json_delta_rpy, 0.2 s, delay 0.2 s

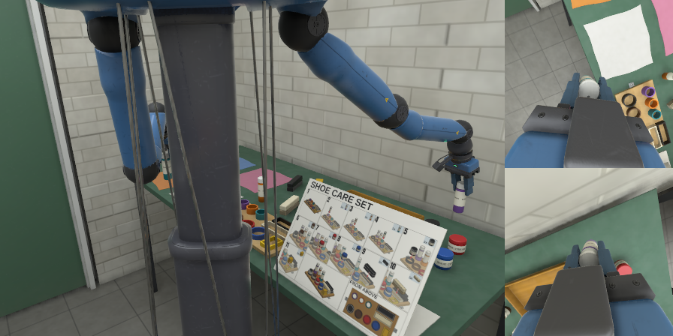R 367 -808 161, 14 -28 -95, -90 -44 0, 33. L 556 258 238, 44 4 -90, 9 -100 0, 35. Base. Camera -823 -110 680, 94 2 -33, 1 -100 -3

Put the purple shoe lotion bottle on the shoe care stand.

{"right": {"position": {"x": 13.6, "y": 14.0, "z": 2.6}, "rotation": {"roll": 0.0, "pitch": 0.0, "yaw": 1.9}, "grip": 0.00}, "left": {"grip": 0.00}}
